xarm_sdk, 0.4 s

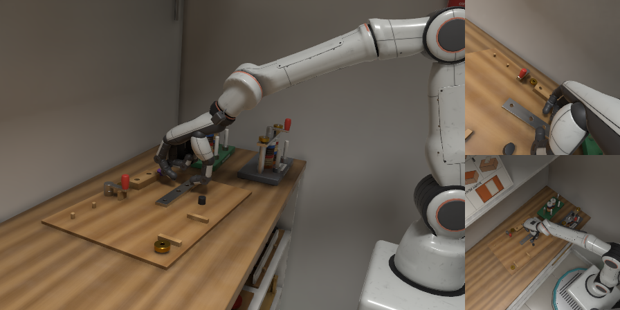R 649 138 889, 0 0 -100, 100 6 0, 20, tips 24 37 155, 24 95 156, 9 62 106, -14 57 94, -30 55 85. Base. Camera 168 930 1276, 39 -87 -31, -90 -43 9
arm.set_servo_cartesian([648.6, 137.9, 889.3, -180.0, 0.1, 93.7])
arm.set_gripper_position(124)
arm.move_thumb(23.7, 37.4, 154.8)
arm.move_index(24.1, 95.2, 156.4)
arm.move_middle(9.0, 62.0, 105.5)
arm.move_ring(-14.4, 56.9, 93.8)
arm.move_little(-30.4, 55.2, 84.7)
base.move(0.0, 0.0, 0.0)

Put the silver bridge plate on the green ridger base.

arm.set_servo_cartesian([649.1, 137.3, 877.4, -180.0, 0.0, 93.8])
arm.set_gripper_position(122)
arm.move_thumb(24.0, 37.9, 154.9)
arm.move_index(24.1, 94.9, 156.0)
arm.move_middle(8.8, 61.6, 105.0)
arm.move_ring(-14.5, 56.9, 93.7)
arm.move_little(-30.4, 55.9, 84.2)
base.move(0.0, 0.1, 0.0)
